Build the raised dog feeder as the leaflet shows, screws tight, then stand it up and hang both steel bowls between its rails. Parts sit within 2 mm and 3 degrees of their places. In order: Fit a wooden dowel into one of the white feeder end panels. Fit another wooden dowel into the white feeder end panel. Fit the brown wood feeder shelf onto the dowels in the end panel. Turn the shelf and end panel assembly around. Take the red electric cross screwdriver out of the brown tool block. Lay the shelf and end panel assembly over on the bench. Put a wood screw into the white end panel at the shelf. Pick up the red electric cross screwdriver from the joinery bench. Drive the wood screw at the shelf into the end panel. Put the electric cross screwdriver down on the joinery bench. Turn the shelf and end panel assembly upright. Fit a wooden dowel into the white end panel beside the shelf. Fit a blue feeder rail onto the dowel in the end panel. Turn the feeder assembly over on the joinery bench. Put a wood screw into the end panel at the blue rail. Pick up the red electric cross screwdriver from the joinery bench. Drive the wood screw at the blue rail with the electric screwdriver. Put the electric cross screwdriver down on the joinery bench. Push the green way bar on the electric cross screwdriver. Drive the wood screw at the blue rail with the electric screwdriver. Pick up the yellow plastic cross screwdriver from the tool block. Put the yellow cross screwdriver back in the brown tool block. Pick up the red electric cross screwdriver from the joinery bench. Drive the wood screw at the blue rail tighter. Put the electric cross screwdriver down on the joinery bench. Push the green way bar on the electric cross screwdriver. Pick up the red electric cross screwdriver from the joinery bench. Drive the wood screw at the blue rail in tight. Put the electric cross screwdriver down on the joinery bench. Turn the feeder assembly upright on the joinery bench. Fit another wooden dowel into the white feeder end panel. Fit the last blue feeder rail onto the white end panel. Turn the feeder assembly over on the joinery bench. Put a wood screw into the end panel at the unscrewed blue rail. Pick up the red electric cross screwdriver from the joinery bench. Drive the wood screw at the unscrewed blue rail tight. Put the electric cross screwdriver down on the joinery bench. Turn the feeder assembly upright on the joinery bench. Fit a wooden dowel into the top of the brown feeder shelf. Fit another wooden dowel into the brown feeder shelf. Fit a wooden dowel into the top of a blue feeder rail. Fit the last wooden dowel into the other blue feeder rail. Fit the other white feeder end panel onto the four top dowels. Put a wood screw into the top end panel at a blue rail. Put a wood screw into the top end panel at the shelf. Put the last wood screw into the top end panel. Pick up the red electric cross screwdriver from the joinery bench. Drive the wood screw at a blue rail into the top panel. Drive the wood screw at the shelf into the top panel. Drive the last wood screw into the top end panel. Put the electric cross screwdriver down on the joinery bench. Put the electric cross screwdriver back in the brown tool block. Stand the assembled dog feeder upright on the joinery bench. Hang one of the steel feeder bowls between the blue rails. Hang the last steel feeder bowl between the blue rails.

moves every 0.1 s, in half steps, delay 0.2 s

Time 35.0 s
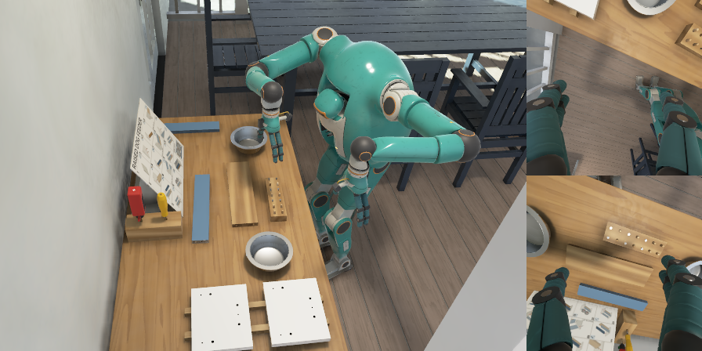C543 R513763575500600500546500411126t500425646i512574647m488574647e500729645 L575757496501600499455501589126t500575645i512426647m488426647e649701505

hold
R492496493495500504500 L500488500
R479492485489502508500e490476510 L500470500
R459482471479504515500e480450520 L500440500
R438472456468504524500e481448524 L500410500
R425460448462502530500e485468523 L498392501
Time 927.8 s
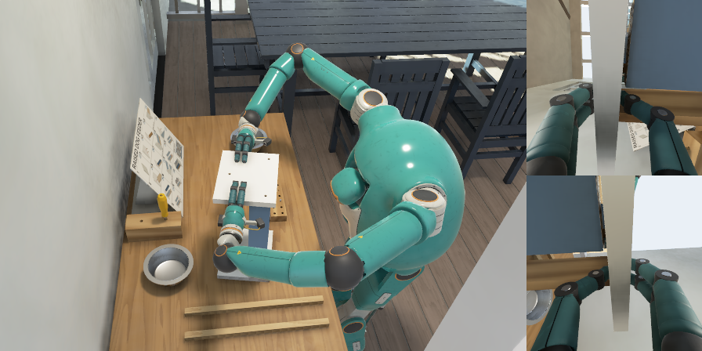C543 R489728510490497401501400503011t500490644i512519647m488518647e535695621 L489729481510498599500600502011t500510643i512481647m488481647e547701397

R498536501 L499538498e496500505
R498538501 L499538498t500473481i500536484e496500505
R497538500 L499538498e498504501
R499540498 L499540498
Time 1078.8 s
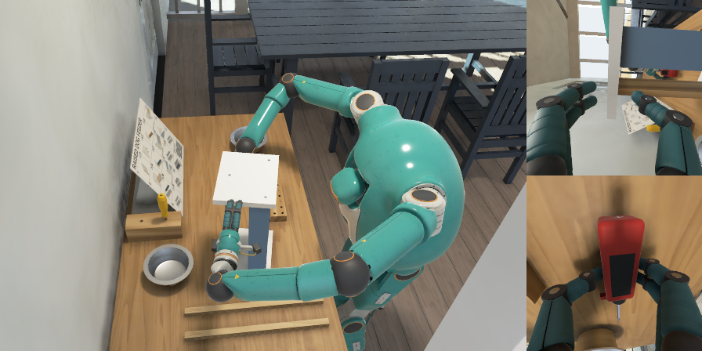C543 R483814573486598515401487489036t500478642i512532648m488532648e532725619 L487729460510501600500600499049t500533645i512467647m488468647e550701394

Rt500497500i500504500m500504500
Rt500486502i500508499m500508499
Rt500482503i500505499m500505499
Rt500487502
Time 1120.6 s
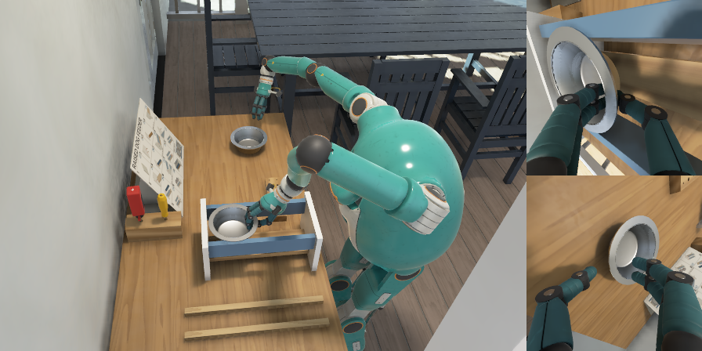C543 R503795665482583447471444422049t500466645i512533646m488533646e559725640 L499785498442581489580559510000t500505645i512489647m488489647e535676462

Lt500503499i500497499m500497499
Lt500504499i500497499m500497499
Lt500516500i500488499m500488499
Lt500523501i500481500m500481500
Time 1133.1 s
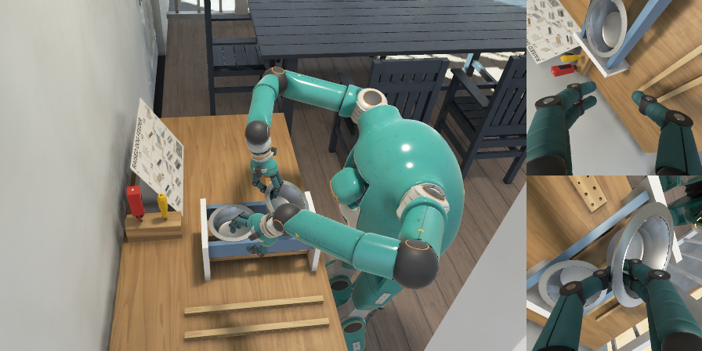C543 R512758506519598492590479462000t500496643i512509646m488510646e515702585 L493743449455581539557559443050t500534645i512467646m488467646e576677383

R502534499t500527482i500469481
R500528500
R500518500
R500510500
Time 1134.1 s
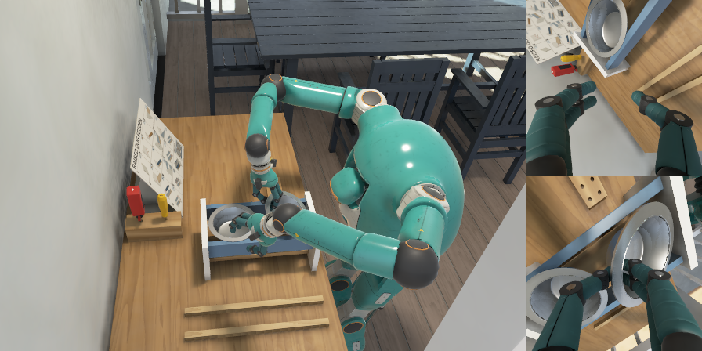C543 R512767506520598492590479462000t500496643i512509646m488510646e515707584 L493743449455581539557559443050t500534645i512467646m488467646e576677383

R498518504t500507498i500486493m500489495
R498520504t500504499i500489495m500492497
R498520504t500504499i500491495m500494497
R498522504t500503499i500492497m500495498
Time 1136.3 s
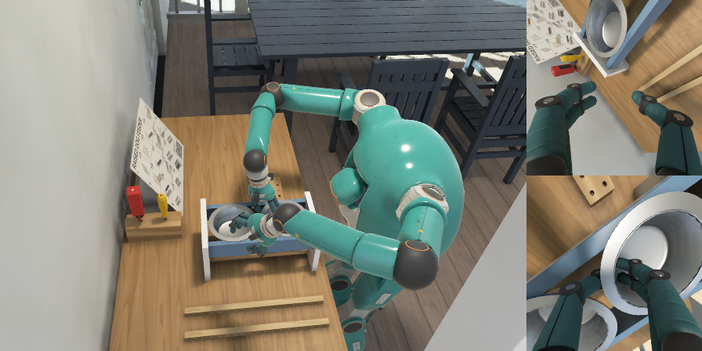C543 R511783507520598492590479462001t500492646i512509646m488512646e514715584 L493743450455581539557559443050t500534645i512467646m488467646e576677383

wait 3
Rt500501500i500502500m500502500
Rt500501500
Rt500501500
Ri500502500m500502500
hold
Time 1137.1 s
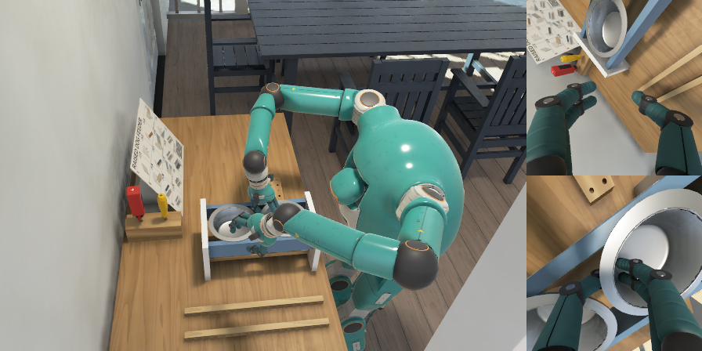C543 R511784506520598492590479462003t500492646i512511646m488514646e514715584 L493743449455581539557559443050t500534645i512467646m488467646e576677383

Ri500502500m500502500
Rt500500499m500502500
Ri500502500m500502500
Ri500502500m500502500
Ri500502500m500503500
Ri500502500
Ri500503500m500503500
Ri500519501m500520500
Ri500519501
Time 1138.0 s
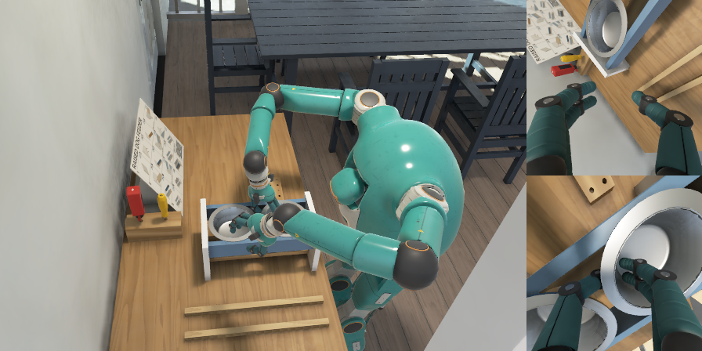C543 R511784506519598492590479462008t500492645i512515646m488519646e514715584 L493743449455581539557559443050t500534645i512467646m488467646e576677383

Rt500500501i500520501m500520500
Ri500515499m500513499
hold
Ri500506499
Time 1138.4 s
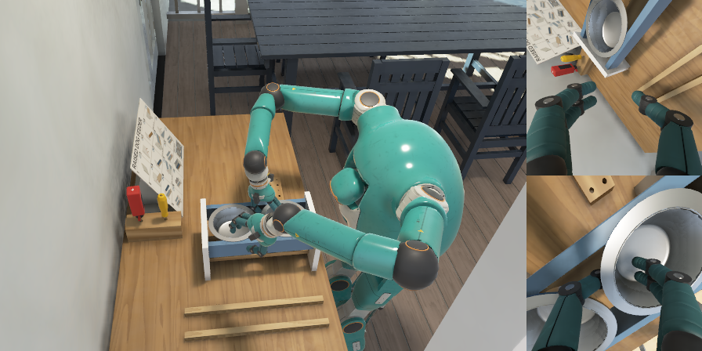C543 R511784506519598492590479462028t500492646i512535647m488539647e514715584 L493743449455581539557559443050t500534645i512467646m488467646e576677383

Rm500501500
hold
R498500501
hold
R497498502
R495496504
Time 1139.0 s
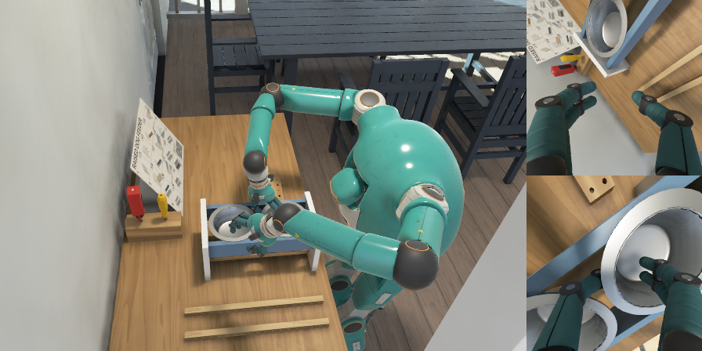C543 R511784506519598492590479462035t500491646i512543646m488544646e514715584 L493743449455581539557559443050t500534645i512467646m488467646e576677383

R494494505
R495494504
R495494504
R494494505
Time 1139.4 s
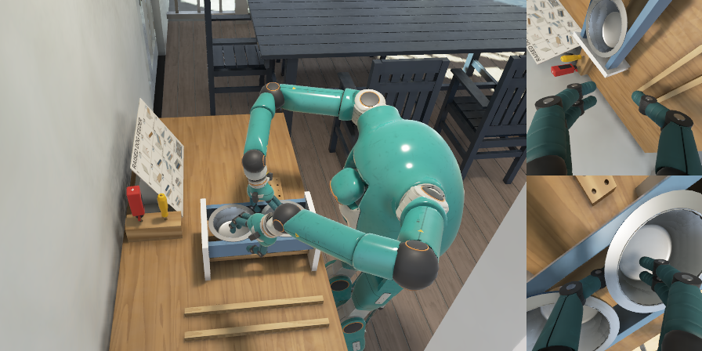C543 R510783507520598492590479462035t500492646i512543646m488544646e514714584 L493743450455581539557559443050t500534645i512467646m488467646e576677383

R494494505i500501500
R492494503
R491494504
R488492504
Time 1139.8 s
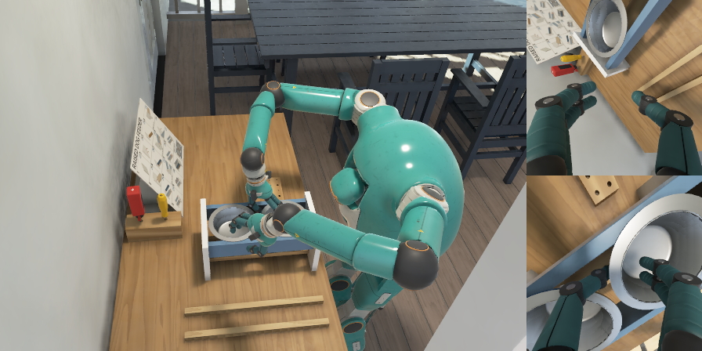C543 R509782508519598492590479462035t500492646i512543646m488544646e514714585 L493743449455581539557559443050t500534645i512467646m488467646e576677383

R488492504
R490490503
R491490504
R491488504
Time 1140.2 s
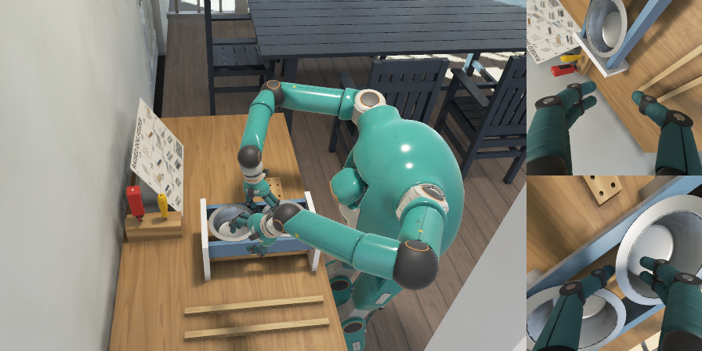C543 R506780509520598492590479462035t500492646i512543646m488544646e514712585 L493743449455581539557559443050t500534645i512467646m488467646e576677383

R492486503
R495480504
R498472504
R501462502
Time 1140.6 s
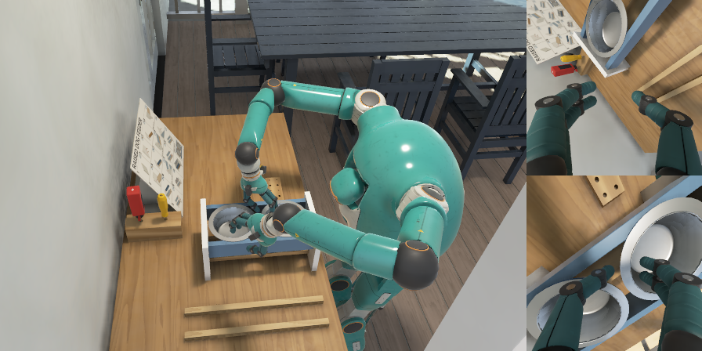C543 R505777509519598492590479462035t500492646i512543646m488544646e514711586 L493743450455581539557559443050t500534645i512467646m488467646e576677383

R506452498
R509448496
R510448493
R510458493
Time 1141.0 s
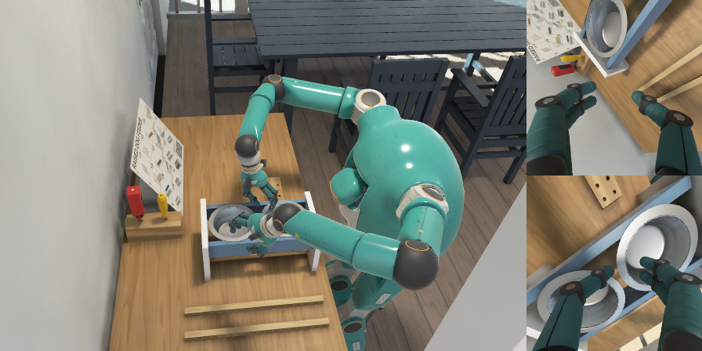C543 R505768510519598492590479462035t500492646i512543646m488544646e515706586 L493743450455581539557559443050t500534645i512467646m488467646e576677383

R506472495
R503488498
hold
hold
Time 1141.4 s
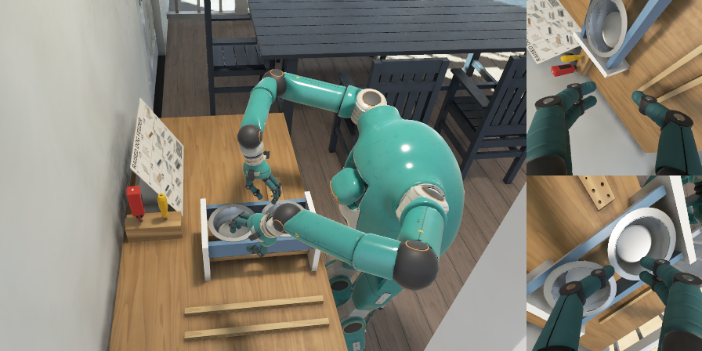C543 R507761509519598492590479462035t500492646i512543646m488544646e515703586 L493743449455581539557559443050t500534645i512467646m488467646e576677383

hold
R505502496498502501500t500503499i500495500m500495500
R510504493497506502500
R515510489496512505500i500495500m500495500
R518514484496516508500i500495501m500495501
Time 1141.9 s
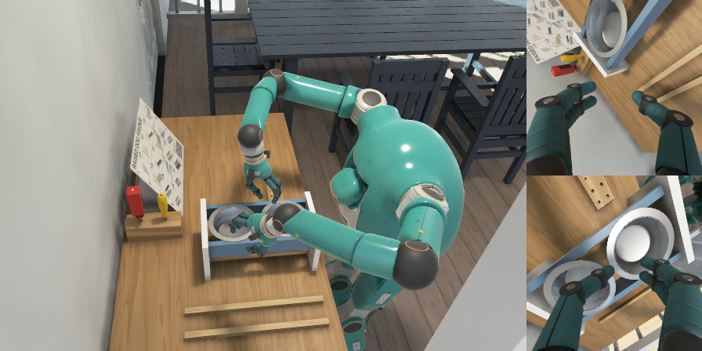C543 R507760508519598492590479462034t500492646i512543646m488544646e515702586 L493743449455581539557559443050t500534645i512467646m488467646e576677383

R521516482494518509500i500495500m500495500
R523516481493518510500i500495500m500495500
R524518482493518510500i500495500m500495500
R524518482494520509500i500495500m500495500
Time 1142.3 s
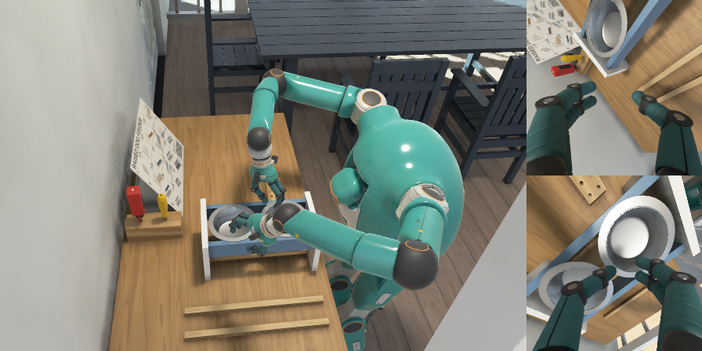C543 R511763505513598487586483453025t500494645i512536647m488537647e515703587 L493743449455581539557559443050t500534645i512467646m488467646e576677383

R524516482493520508500i500495500m500495500
R523516481493518508500i500495500m500495500
R521518482494516509500i500495500m500495500
R520520483494514509500i500495500m500495500
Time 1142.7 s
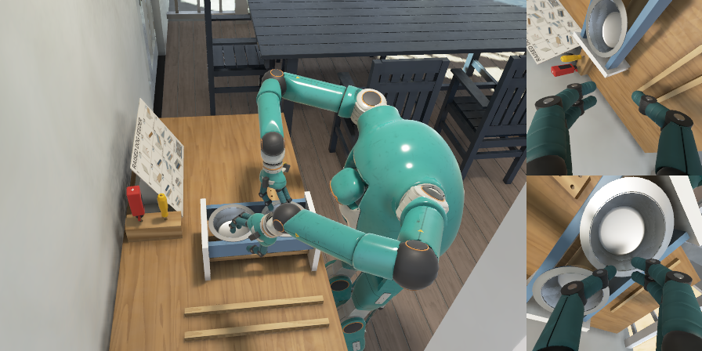C543 R516767501504598481580486441020t500494645i512531647m488532646e515703587 L493743449455581539557559443050t500534645i512467646m488467646e576677383

R516522488496510505500i500495500m500495500
R508526494497506502500i500495500m500496500
R502528499498504501500i500495500m500496500
R500528500i500495500m500496500
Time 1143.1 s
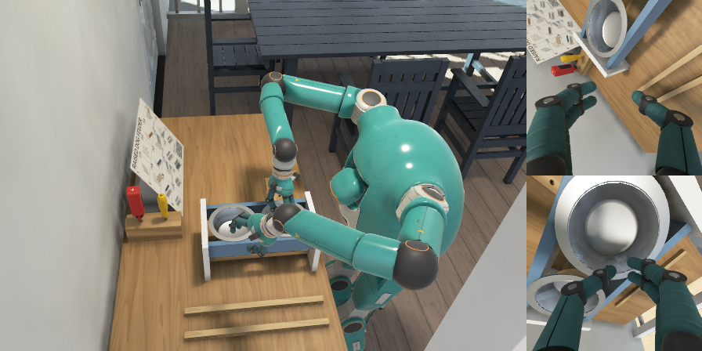C543 R520771497496597478574488434014t500494645i512525646m488526646e514705585 L493743449455581539557559443050t500534645i512467646m488467646e576677383

R500526500i500495500m500496500e499508496
R499522498i500495500m500496500
R496512495i500495500m500496500
R496506495i500495500m500496500
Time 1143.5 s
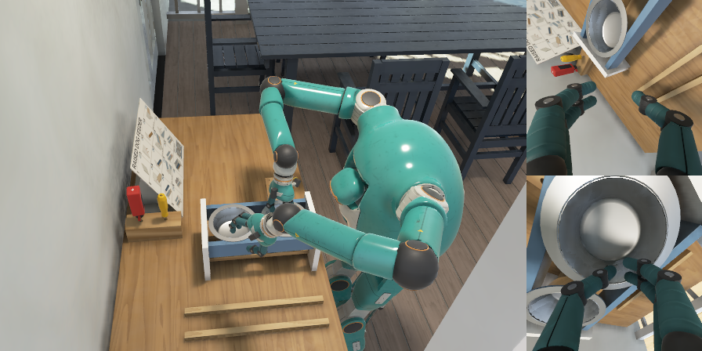C543 R520777497495597477573488433009t500494645i512519646m488521646e514708584 L493743450455581539557559443050t500534645i512467646m488467646e576677383

R494502495i500495500m500496500
R494500495i500495500m500496500
R495500494i500495500m500496500
R496498495i500495500m500496500
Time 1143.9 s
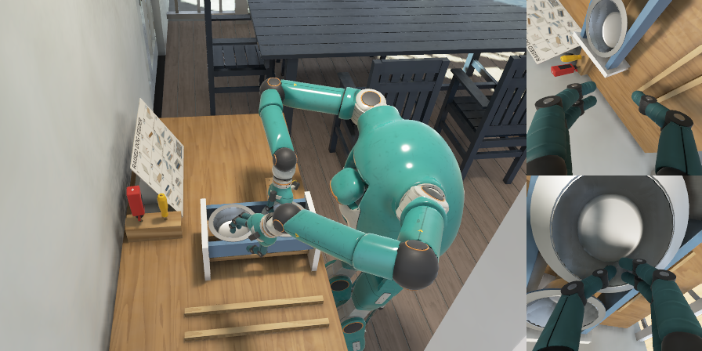C543 R519779496495597477573488433004t500494645i512514647m488517646e514709583 L493743449455581539557559443050t500534645i512467646m488467646e576677383

R498500497i500495500m500496500
R499500498i500495500m500496500
Ri500496500m500496500
Rm500496500
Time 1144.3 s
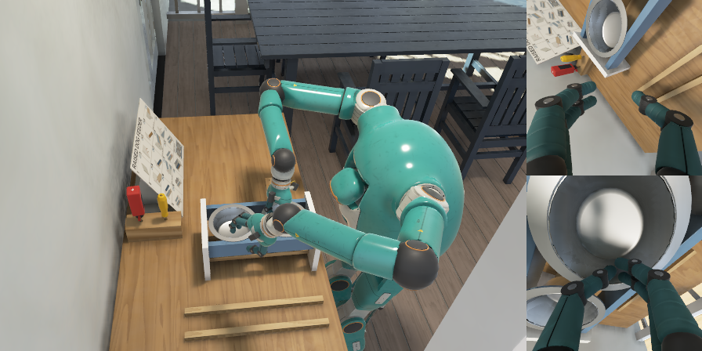C543 R518779495495597477573488433000t500494645i512508647m488512646e514709582 L493743450455581539557559443050t500534645i512467646m488467646e576677383

Rm500495500
Rm500495500
Rt500504498i500496498m500498499
Rt500516492i500487494m500490495
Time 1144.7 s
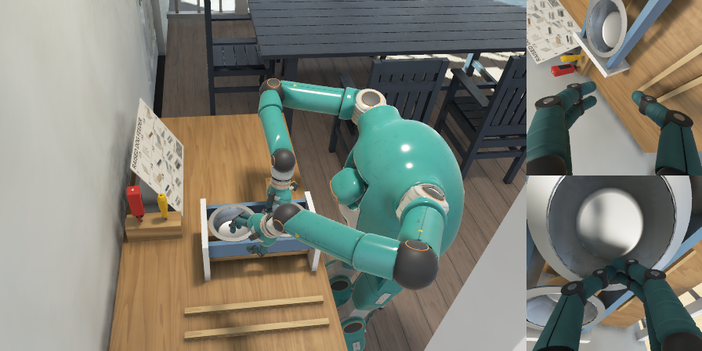C543 R518779495495597477573488433000t500494645i512505647m488507647e514709582 L493743449455581539557559443050t500534645i512467646m488467646e576677383

Rt500527482i500477487m500481488
Rt500520488i500483491m500486492
Rt500512493i500489494m500492496
R499500498t500504498i500496498m500498499
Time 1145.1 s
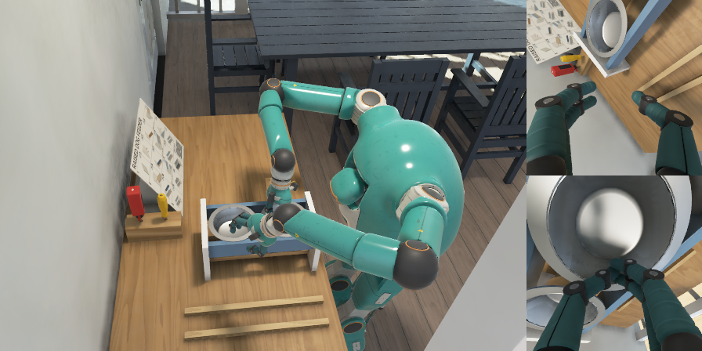C543 R518779495495597477573488433000t500500643i512501645m488503644e514709582 L493743449455581539557559443050t500534645i512467646m488467646e576677383

Rt500497501i500501500m500503501
R500500497
Rt500498500m500502501
R499500498
hold
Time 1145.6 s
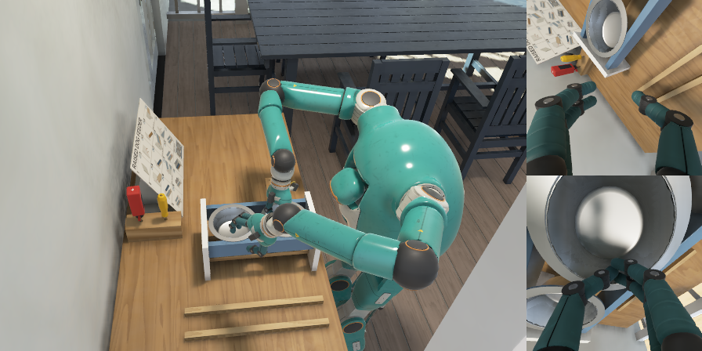C543 R518779495495597477573488433000t500497644i512504646m488506645e514709582 L493743449455581539557559443050t500534645i512467646m488467646e576677383

Ri500500501
Ri500501500
Rm500500501
Rm500499500
Rt500499500
hold
hold
hold
R499500498
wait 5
R502500499
R500500497
hold
hold
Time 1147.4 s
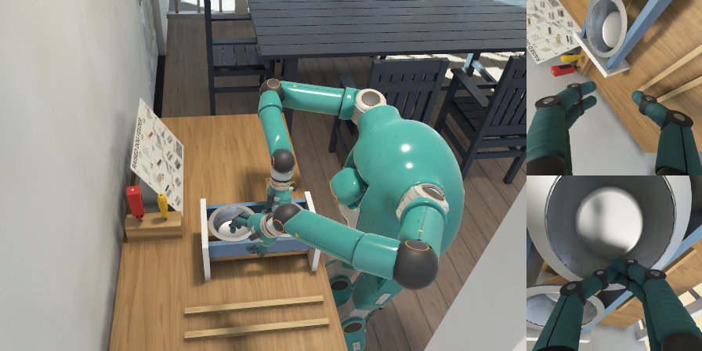C543 R518779494495597477573488433000t500496643i512504646m488505646e514709581 L493743450455581539557559443050t500534645i512467646m488467646e576677383

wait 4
R501500502
R505500504
R509498508
R508492511
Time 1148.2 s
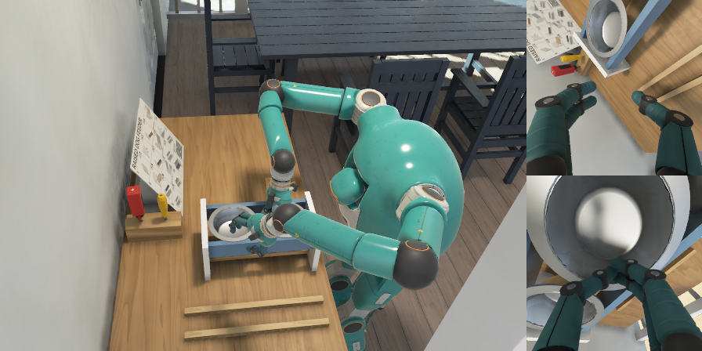C543 R519779494495597477573488433000t500496643i512504646m488505646e514709581 L493743449455581539557559443050t500534645i512467646m488467646e576677383

R506478508
R506464505
R505446504
R502432503
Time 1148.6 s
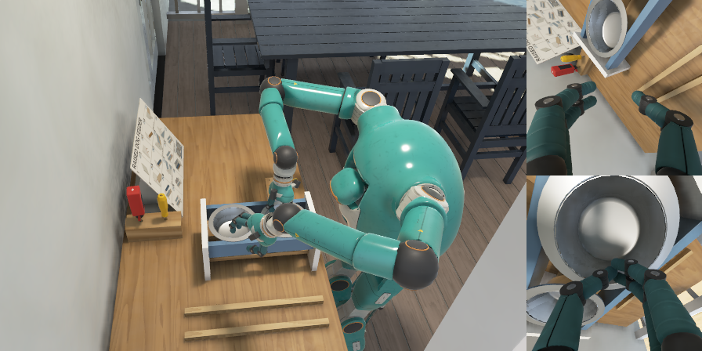C543 R520775496495597477573488433000t500496643i512504646m488505646e514708583 L493743450455581539557559443050t500534645i512467646m488467646e576677383

R504430505
R504438505
R502460503
R501480502
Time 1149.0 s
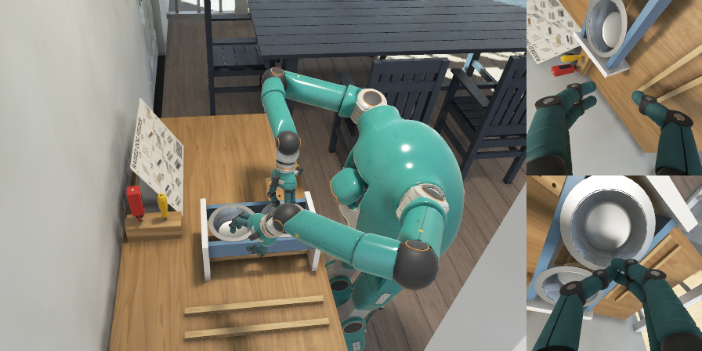C543 R521761497495597477573488433000t500496643i512504646m488505646e515701585 L493743449455581539557559443050t500534645i512467646m488467646e576677383

R500494500
hold
hold
R495496516499502498500t500499500m500501500 Lt500505500i500496500m500496500
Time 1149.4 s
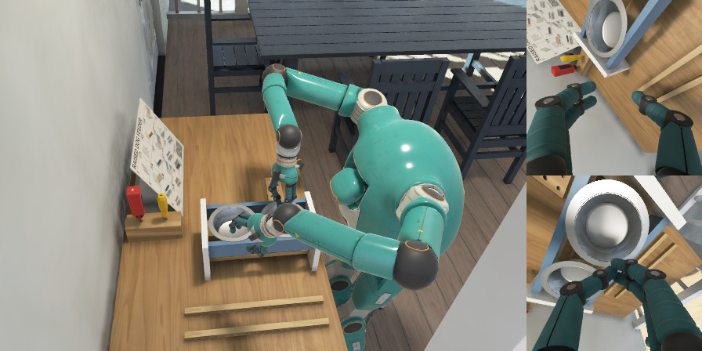C543 R521757497495597477573488433000t500496643i512504646m488505646e516698585 L493743449455581539557559443050t500534645i512467646m488467646e576677383

R487492537496506495500t500487503i500513503m500512502e515494544 Lt500513500i500487500m500487500
R476484565493510490500t500464504i500535504m500532503 Lt500519500i500481500m500481500
R467478591492514486500t500455502i500547501m500539502 Li500484500m500484500
R461476606491518484500t500461499i500539499m500536499 Lt500509500
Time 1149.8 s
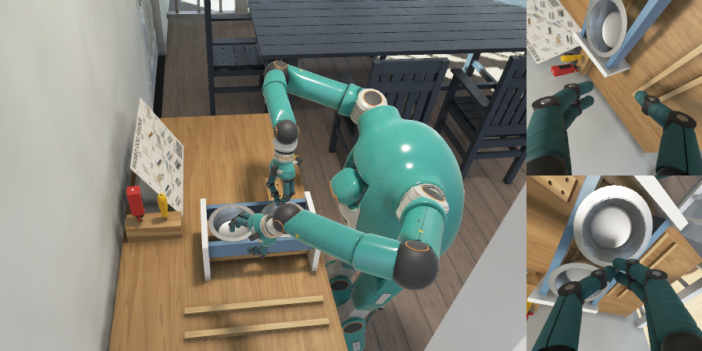C543 R519756502497597475571485431004t500489645i512510647m488511647e517697590 L493743449455581539557559443065t500542645i512460647m488460647e576677383

R460476608491518484500t500478498i500523497
R462480610491518484500i500509498
R463484612491518484500
R467496614490518483500
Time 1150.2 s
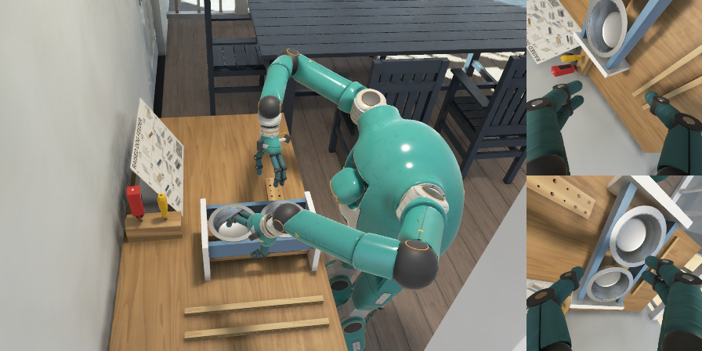C543 R511751525504595468559472424088t500446646i512553648m488550647e528697613 L493743450455581539557559443089t500554645i512448647m488448647e576677383

R472506617490520483500t500501500
R475514618490520483500i500499500
R473516619490520483500
R475518618490520483500
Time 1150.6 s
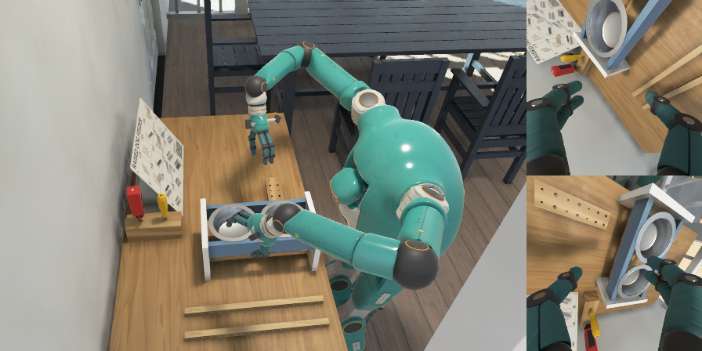C543 R503751553511590459541458419090t500446646i512554647m488552647e548699632 L493743450455581539557559443089t500554646i512447647m488447646e576677383

R476518617491520482500
R478516605493518483500e528496514
R482514590493514488500
R486508565494510492500
